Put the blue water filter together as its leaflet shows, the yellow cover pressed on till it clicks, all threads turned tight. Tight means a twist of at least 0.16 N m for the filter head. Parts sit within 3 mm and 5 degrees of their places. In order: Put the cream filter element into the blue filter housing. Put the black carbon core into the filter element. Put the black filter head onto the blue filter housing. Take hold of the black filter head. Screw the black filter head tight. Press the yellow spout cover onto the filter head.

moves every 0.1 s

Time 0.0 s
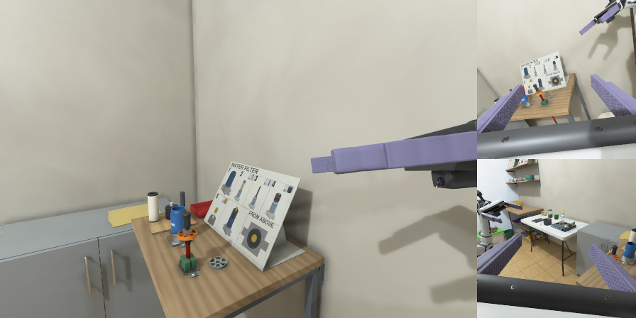C508 R526511321402514515518520596128e626527249 L425517280564512575572525435128e384582212 E466508

hold
B503500504
B510500513
B521500526
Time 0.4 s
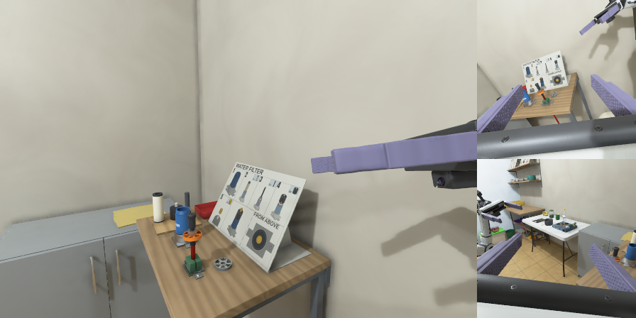C508 R526511321402514515518520596128e627527247 L425517280564512575572525435128e385582213 E466508

L498501501 B532501539
B541502550
R497500501 B548503559
B553503566
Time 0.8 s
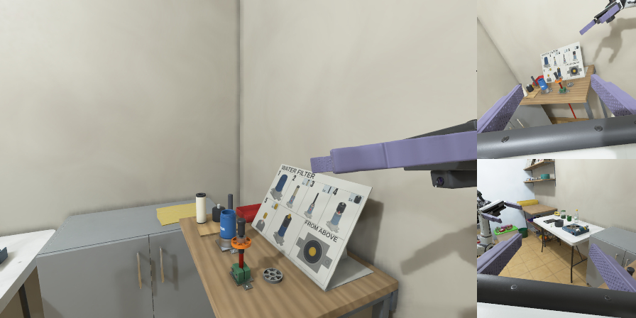C508 R526511321402514515518520596128e628527243 L424517280564512576572525435128e386582213 E466508

L499501500 B558504572
B560504575
B560504575
B559504573
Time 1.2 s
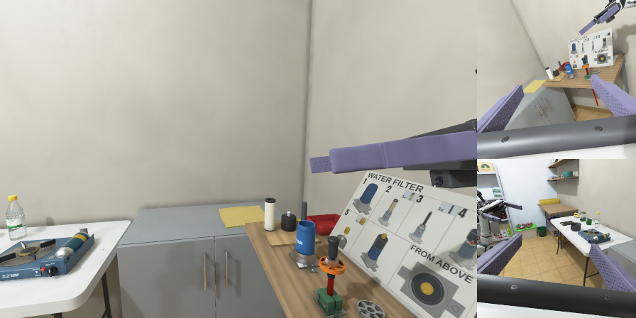C508 R526511321402515515518520596128e629527243 L424518279564512575572524435128e386582213 E466508

B556504569
B550503563
B543503555
B535502545
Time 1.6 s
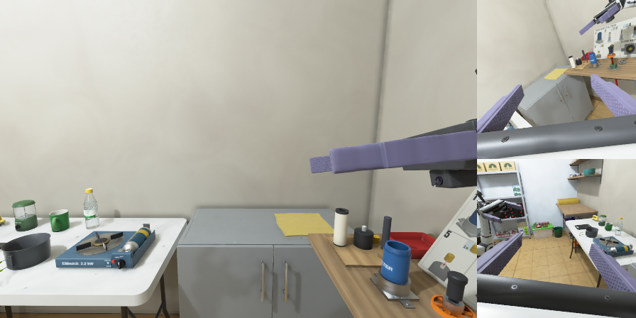C508 R526511321402515515518520596128e628527245 L424518279564512575572524435128e386582213 E466508

R501500499 B526501533
R502500499 L501499500 B516500520
B507500506
L502499500 B506500494
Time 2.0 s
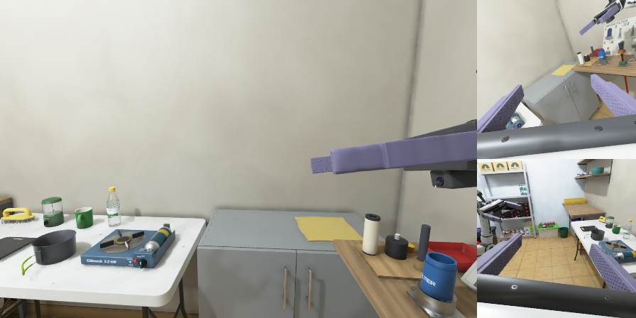C508 R526511321402514515518520596128e626527249 L424517280565512575572524435128e384582212 E466508

B514499484
B527499475
R500501502 B538499465
B546499456
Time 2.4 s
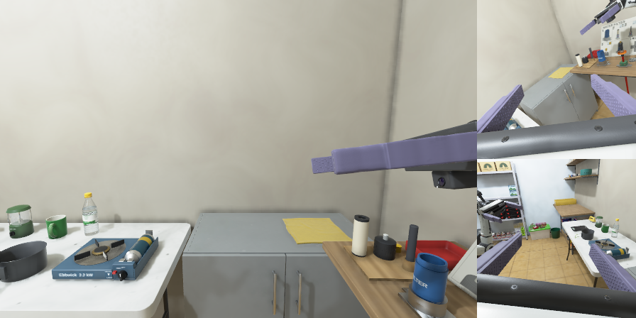C508 R527511321402514515518520596128e627527249 L425517280564512576572525435128e386582208 E466508

B553498449
L501500501 B559497444
B564496440
R500501501 B566496437
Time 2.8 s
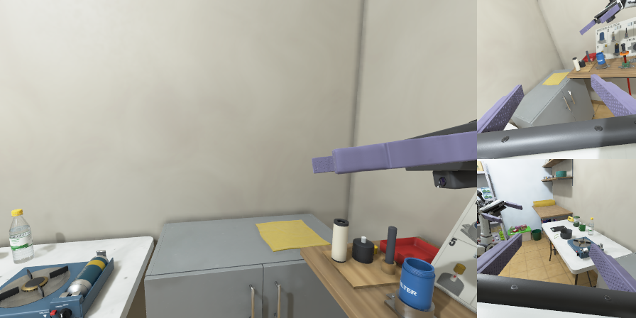C508 R527511321402514515518520596128e627527248 L425517280565512575572524435128e387582206 E466508

B567496435
B566496436
B563496439
B558497443
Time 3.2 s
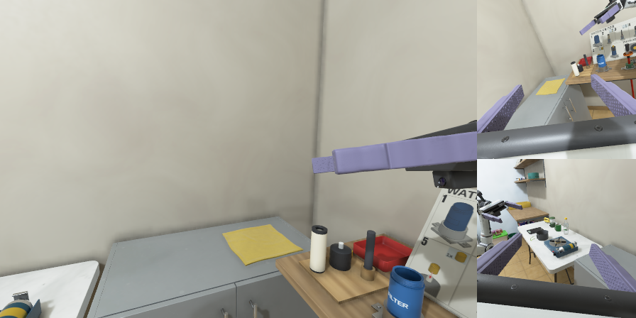C508 R527512321402514515518520596128e627527248 L425517280565512575572524435128e386582207 E466508

B553497449
B546498456
L500500500 B537499464
B527499473
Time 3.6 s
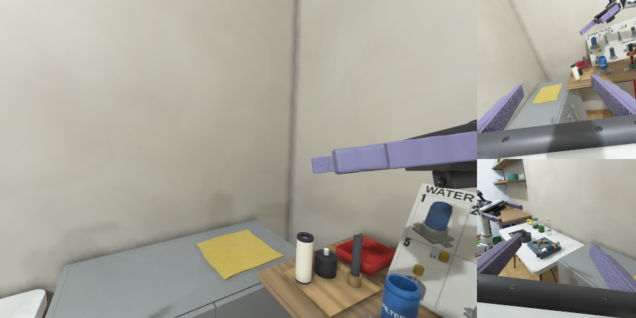C509 R527512321402515515518520596128e627527248 L425517280565513575572524434128e385582210 E466509

B517500484
R500499499 L500499498 B507500493
R499499499 B501500496
B500500491
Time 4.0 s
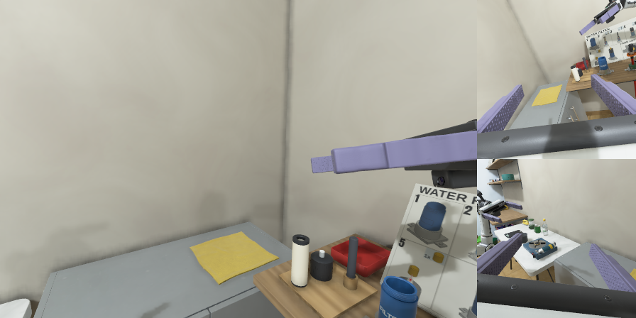C508 R526511321402514515518520596128e626527249 L425517280565512575572525435128e384582212 E466508

B501500483
B502500476
R501500500 B502500470
B503500463
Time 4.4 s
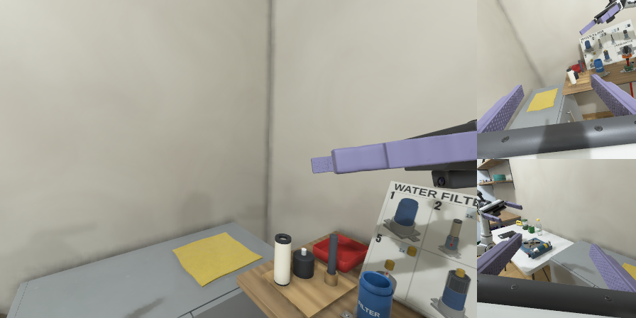C508 R527511321402514515518520596128e626527250 L425517280564512575572525435128e384582211 E466508

L501500501 B503500457
B503500451
B504500446
B504500440
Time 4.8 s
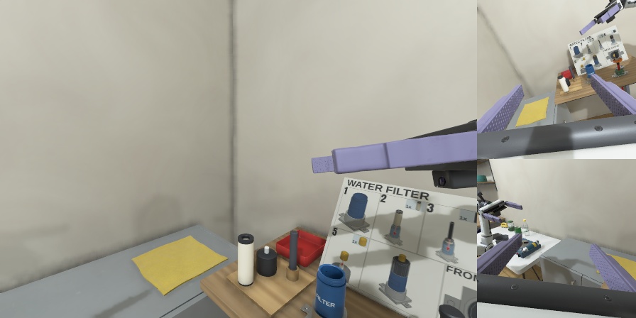C508 R527511321402514515518520596128e625527251 L425517280565512575572525435128e385582210 E466508

B504500436
B505500431
R501500499 L500500500 B505500428
B505499424
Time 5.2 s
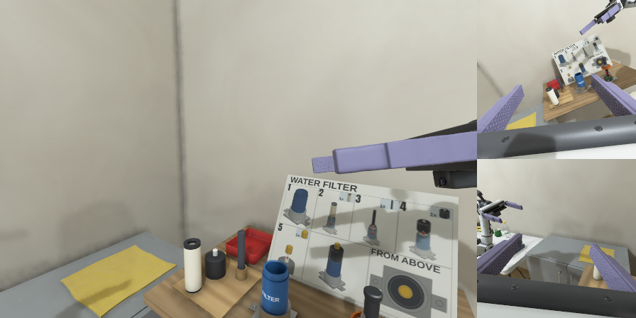C508 R527511321402514515518520596128e625527251 L425517280565512575572524435128e385582209 E466508

B505499421
L501500500 B505500419
B505500418
R500500500 B506499417
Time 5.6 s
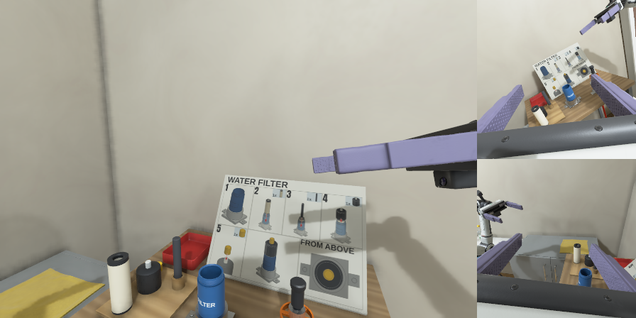C508 R527511321402514515518520596128e625528252 L425517280565512575572524435128e385582209 E466508

B506499416
B506500416
B505500416
B505500418
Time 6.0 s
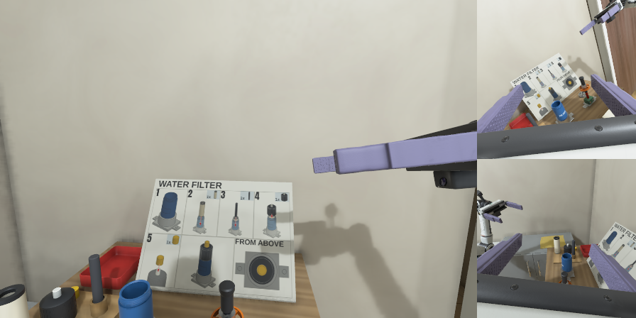C508 R527511321402514515518520596128e625528252 L425517280565512575572524435128e385582209 E466508

B505499420
L500500500500500500500 B505499422
B505500424
B505500428
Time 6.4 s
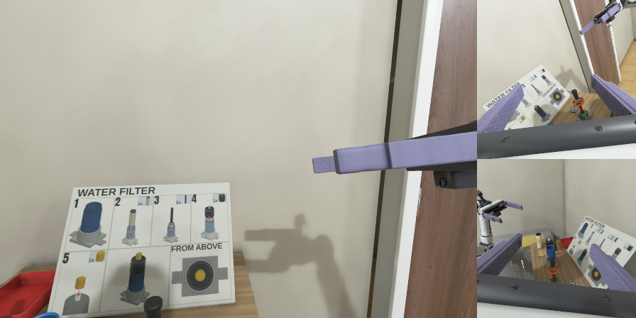C508 R527511321402514515518520596128e625528251 L425517280565513575571524434128e385582209 E466508

B505500433
R499500500 B504500437
B504500441
B503500446
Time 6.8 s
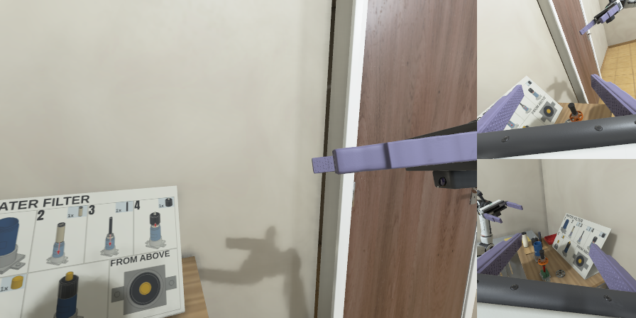C508 R527511321402514515518520596128e626528251 L425517280565512575571524434128e385582210 E466508

B503500453
L499500499 B503499459
B503499465
B502500471
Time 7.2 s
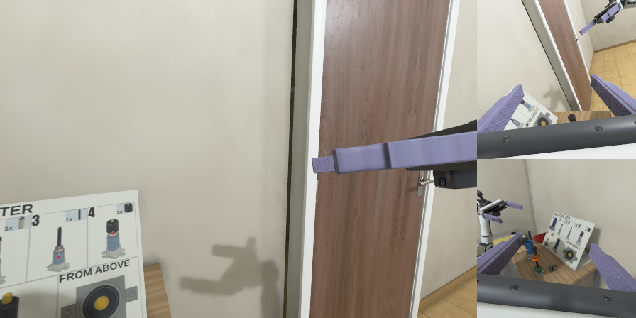C508 R527511321402514515518520596128e626528249 L425517280565513575571524434128e384582211 E466508

R499500500 B501500477
B501500484
B500500492
hold
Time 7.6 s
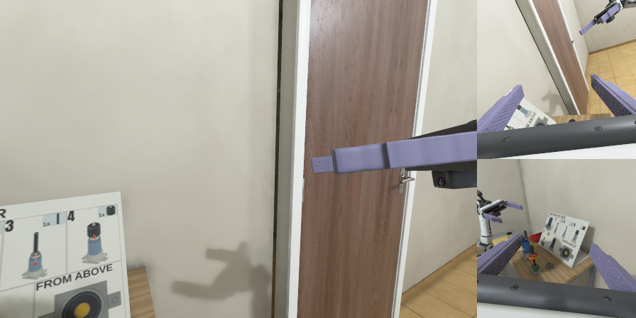C508 R527512321402514515518520596128e626527249 L425517280565513575571524434128e384582212 E466508

hold
L500500499
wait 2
E501500
E514504
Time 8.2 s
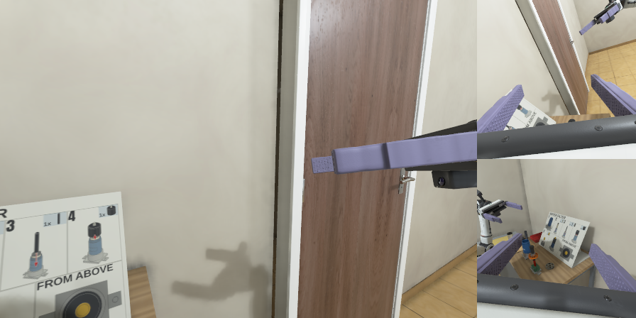C508 R527511321402514515518520596128e626527249 L425517280565512575571524434128e384582212 E466508

E539512
E571522
E603532
E628539
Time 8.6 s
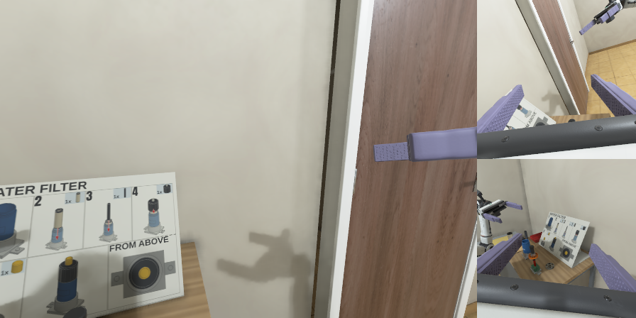C513 R549510311409514539541520589128e628526216 L440516296581512557553524419128e384581241 E481513

E644544
E648545
E640543
E620537
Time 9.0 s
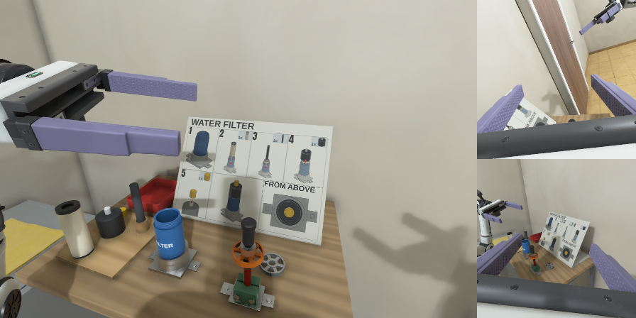C524 R589505266449514585585520548128e597521143 L492511318599512499496524403128e415576306 E517524

E591528
E555517
hold
hold
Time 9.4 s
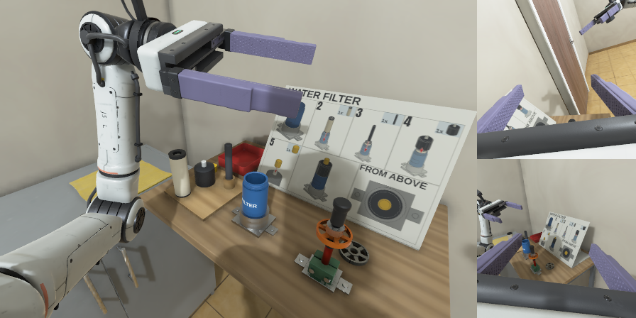C529 R597503237477514596596520519128e567519118 L520509316594512468466524409128e443574329 E535529

hold
hold
hold
hold
L492500510498495502460
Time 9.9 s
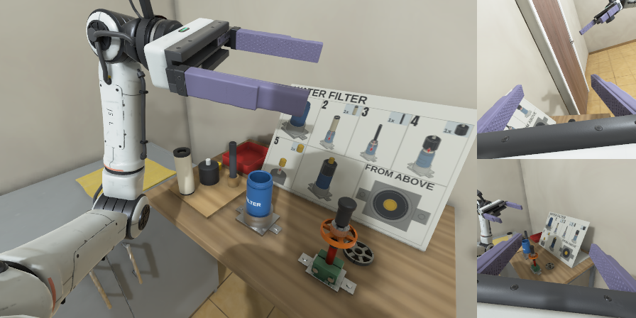C529 R597503236478514597596520518128e565519117 L521509317594513468465524409128e444574329 E535530

L482501521495489505460
L471502532492483508460
L466502539490477510500
L464503541488473512460e459478498
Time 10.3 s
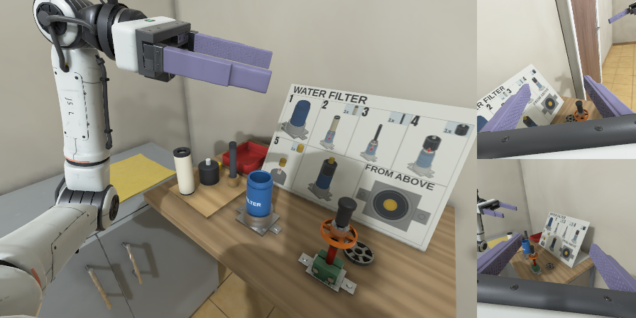C529 R597503236478514597596520518128e566519117 L508510331597523493491509401090e430569329 E535530

L464504540487472513460e462473497
L465503539487471513468e462469495
L466504537488471513500e466466494
L466506535488472513500e466461490
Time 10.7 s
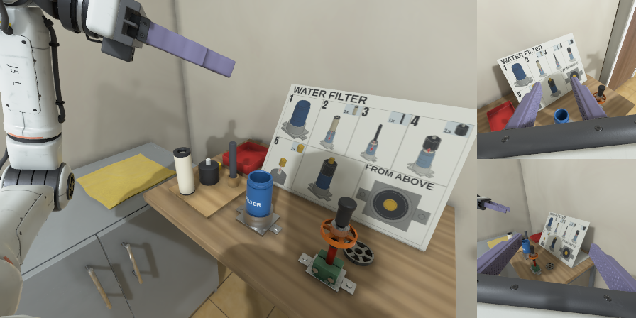C529 R597503236478514597596520518128e566519117 L493512348586543527534492406056e414556328 E535530

L466508535488472513500e469460488
L465512533488471513500e475465489
Re500501500 L465517531487471513500e485471491
L467524529487471512500e493477494
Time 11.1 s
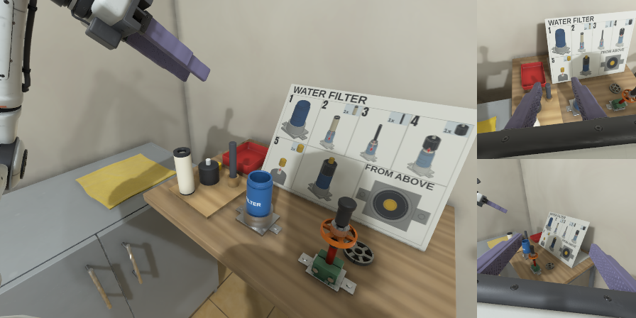C529 R597503236479514597596520518128e566519117 L478518362559565548572486432056e404541323 E535530

L469531526488471513500e496483496
L473540521488472513500e499488498
L477546516488472513500e501493500
L482550510488474512500e502496501
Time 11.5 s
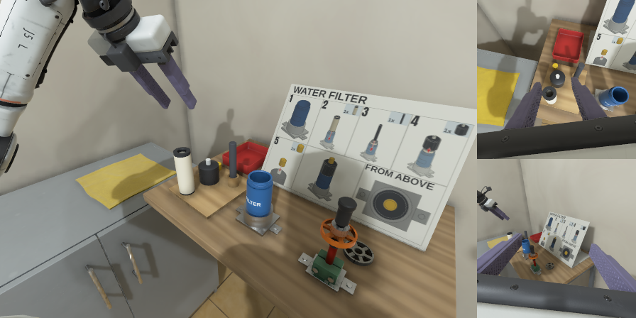C529 R597503236479514597596520518128e566519117 L467536371522583552595493470056e403536322 E535530

L487549505490478510500e503499502
L493540502494486507500e501503501
L497528500497493504500
L499513499
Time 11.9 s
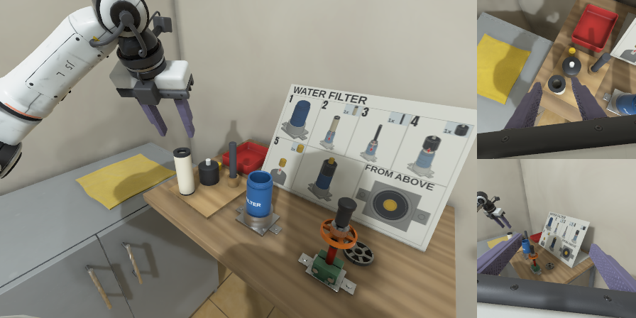C529 R597503236478514597596520518128e566519117 L464551372505588548599500489056e403536322 E535530

L500504499
hold
hold
L501509505
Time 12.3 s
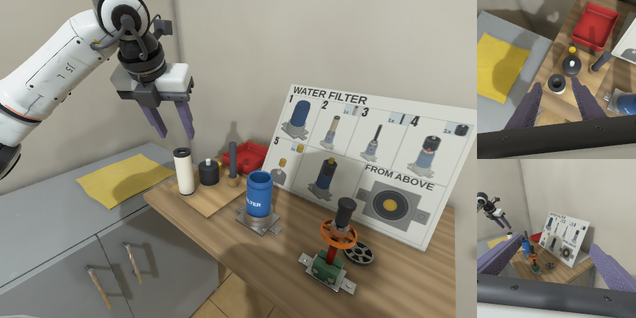C529 R597503236478514597596520518128e566519117 L464552372505588548599500489056e403537322 E535530

L501520509
L500525510
L500525508
L500522504
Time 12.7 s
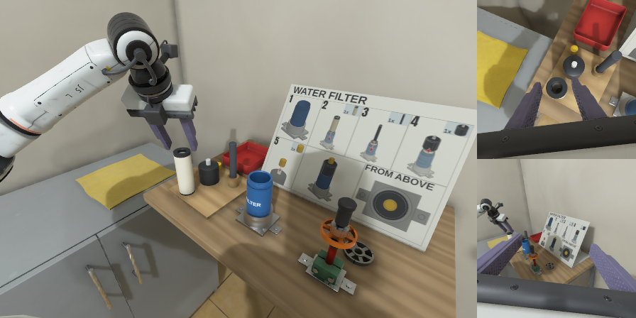C529 R597503236478514597596520518128e566519117 L464563375505588547599500489056e400539320 E535530

L500518501
L500510500
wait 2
L500500500500500500460
L500500500500500500460
L500500500500500500460
